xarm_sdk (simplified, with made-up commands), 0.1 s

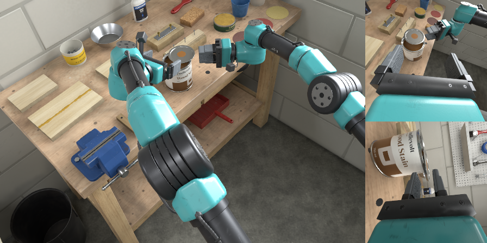R 931 -92 969, 48 88 -1, 1 0 100, 30. L 849 96 1091, 47 -81 -36, -86 -50 1, 94. Camera 94 387 1805, 57 -25 -79, -49 -87 -7
right.set_servo_cartesian([931.0, -91.5, 968.6, 90.4, -0.2, 151.3])
right.set_gripper_position(267)
left.set_servo_cartesian([849.0, 95.8, 1090.6, 179.1, -69.1, -59.1])
left.set_gripper_position(850)

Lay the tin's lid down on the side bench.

right.set_servo_cartesian([938.0, -82.6, 969.0, 90.1, -0.8, 149.5])
right.set_gripper_position(177)
left.set_servo_cartesian([849.1, 95.9, 1090.6, 179.1, -69.1, -59.1])
